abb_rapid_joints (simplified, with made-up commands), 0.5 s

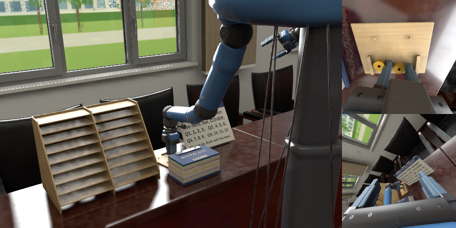R joints 4 32 121 50 -105 -150, 589 -87 1291, 49 70 -51, 25 -68 -69, 94. L joints 27 23 56 0 -79 89, 511 436 787, 0 1 -100, 90 44 0, 35. Torso joints 760. Base. Camera -1108 517 1509, 95 -5 -30, -6 -100 -3
T_ROB_R: MoveAbsJ [4.1,32.5,121.0,49.9,-105.2,-149.9], v10, fine, tool0;
T_ROB_R: g_MoveTo 94.0;
T_ROB_L: MoveAbsJ [27.0,23.4,55.8,-0.2,-79.0,89.4], v10, fine, tool0;
T_ROB_L: g_MoveTo 34.9;
Set_torso [760.2];
Set_base [0.0,0.0,0.0];

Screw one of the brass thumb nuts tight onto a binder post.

T_ROB_R: MoveAbsJ [4.1,32.4,121.1,49.9,-105.2,-149.8], v10, fine, tool0;
T_ROB_L: MoveAbsJ [27.0,22.5,59.5,-0.2,-81.8,89.4], v30, fine, tool0;
T_ROB_L: g_MoveTo 19.2;
Set_base [0.1,-0.1,0.0];
